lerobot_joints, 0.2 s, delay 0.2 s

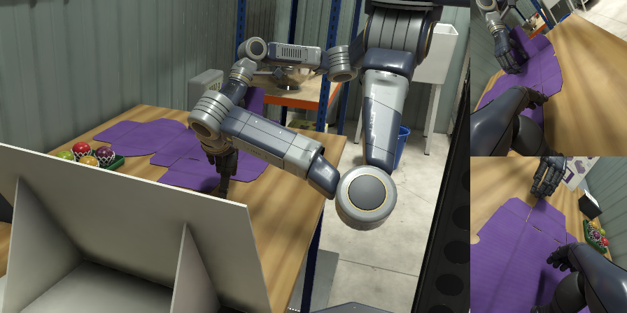R joints 37 55 -77 83 76 -67 -46, 494 -54 819, 5 -1 -100, 15 99 0, 75, tips 15 2 124, 21 92 126, 4 92 125, -12 92 122, -28 94 107. L joints 85 40 -81 100 81 -89 -68, 379 234 812, 2 -9 -100, -23 97 -9, 96, tips 16 12 123, 21 -106 124, 4 -106 125, -13 -107 122, -28 -105 102. Torso joints 538. Base. Camera 30 1141 1280, 32 -87 -38, -93 -37 6
{"right_j1.pos": 37.0, "right_j2.pos": 54.7, "right_j3.pos": -77.2, "right_j4.pos": 83.5, "right_j5.pos": 76.4, "right_j6.pos": -67.0, "right_j7.pos": -45.5, "right_grip.pos": 78, "right_thumb_x.pos": 14.6, "right_thumb_y.pos": 2.1, "right_thumb_z.pos": 124.4, "right_index_x.pos": 20.6, "right_index_y.pos": 91.6, "right_index_z.pos": 125.9, "right_middle_x.pos": 4.1, "right_middle_y.pos": 91.8, "right_middle_z.pos": 125.5, "right_ring_x.pos": -12.1, "right_ring_y.pos": 92.5, "right_ring_z.pos": 121.7, "right_little_x.pos": -27.9, "right_little_y.pos": 93.6, "right_little_z.pos": 107.3, "left_j1.pos": 85.3, "left_j2.pos": 39.9, "left_j3.pos": -81.2, "left_j4.pos": 99.8, "left_j5.pos": 80.5, "left_j6.pos": -88.5, "left_j7.pos": -68.3, "left_grip.pos": 100, "left_thumb_x.pos": 15.8, "left_thumb_y.pos": 11.6, "left_thumb_z.pos": 123.2, "left_index_x.pos": 21.1, "left_index_y.pos": -105.8, "left_index_z.pos": 124.2, "left_middle_x.pos": 4.0, "left_middle_y.pos": -106.3, "left_middle_z.pos": 125.3, "left_ring_x.pos": -12.6, "left_ring_y.pos": -106.5, "left_ring_z.pos": 121.8, "left_little_x.pos": -28.1, "left_little_y.pos": -104.7, "left_little_z.pos": 102.0, "t1.pos": 537.6, "forward.pos": 0.0, "left.pos": 0.0, "turn_left.pos": 0.0}

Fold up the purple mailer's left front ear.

{"right_j1.pos": 37.0, "right_j2.pos": 54.7, "right_j3.pos": -77.2, "right_j4.pos": 83.5, "right_j5.pos": 76.4, "right_j6.pos": -67.0, "right_j7.pos": -45.6, "right_grip.pos": 78, "right_thumb_x.pos": 14.5, "right_thumb_y.pos": 1.7, "right_thumb_z.pos": 124.4, "right_index_x.pos": 20.6, "right_index_y.pos": 91.8, "right_index_z.pos": 125.9, "right_middle_x.pos": 4.1, "right_middle_y.pos": 91.6, "right_middle_z.pos": 125.5, "right_ring_x.pos": -12.1, "right_ring_y.pos": 92.3, "right_ring_z.pos": 121.7, "right_little_x.pos": -27.9, "right_little_y.pos": 93.7, "right_little_z.pos": 107.3, "left_j1.pos": 85.3, "left_j2.pos": 39.8, "left_j3.pos": -81.2, "left_j4.pos": 99.8, "left_j5.pos": 80.5, "left_j6.pos": -88.5, "left_j7.pos": -68.3, "left_grip.pos": 40, "left_thumb_x.pos": 66.1, "left_thumb_y.pos": -96.4, "left_thumb_z.pos": 78.4, "left_index_x.pos": 26.2, "left_index_y.pos": -140.8, "left_index_z.pos": 99.4, "left_middle_x.pos": 3.9, "left_middle_y.pos": -147.1, "left_middle_z.pos": 108.1, "left_ring_x.pos": -16.9, "left_ring_y.pos": -141.0, "left_ring_z.pos": 101.5, "left_little_x.pos": -38.4, "left_little_y.pos": -121.3, "left_little_z.pos": 86.7, "t1.pos": 537.6, "forward.pos": 0.0, "left.pos": 0.0, "turn_left.pos": 0.0}
